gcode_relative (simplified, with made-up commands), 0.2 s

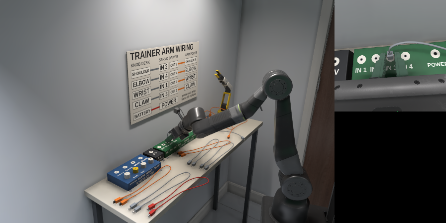R 647 -66 877, 68 -22 -70, -31 -95 0, 17. Base. Camera 247 1079 1463, 32 -89 -34, -94 -33 -1

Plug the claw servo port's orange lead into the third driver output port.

G91 G1 X-9.7 Y2.6 Z10.4 A0.4 B0.2 C0.0 S16.8
